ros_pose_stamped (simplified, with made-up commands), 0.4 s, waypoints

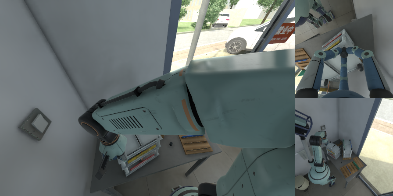R 243 247 291, 0 0 -100, 82 58 0, 14, tips 0 -14 146, 13 8 146, -14 8 147. Base. Camera 52 183 747, 72 -24 -65, -31 -95 0
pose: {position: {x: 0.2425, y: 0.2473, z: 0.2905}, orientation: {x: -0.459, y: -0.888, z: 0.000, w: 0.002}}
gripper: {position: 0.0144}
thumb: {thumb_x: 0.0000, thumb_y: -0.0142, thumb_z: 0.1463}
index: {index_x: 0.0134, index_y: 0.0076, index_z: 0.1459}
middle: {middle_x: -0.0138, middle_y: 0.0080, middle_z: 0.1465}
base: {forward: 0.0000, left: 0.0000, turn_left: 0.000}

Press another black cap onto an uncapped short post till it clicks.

pose: {position: {x: 0.2422, y: 0.2466, z: 0.2741}, orientation: {x: -0.459, y: -0.888, z: 0.005, w: 0.001}}
gripper: {position: 0.0128}
thumb: {thumb_x: 0.0000, thumb_y: 0.0078, thumb_z: 0.1322}
index: {index_x: -0.0146, index_y: -0.0069, index_z: 0.1259}
middle: {middle_x: 0.0163, middle_y: -0.0100, middle_z: 0.1234}
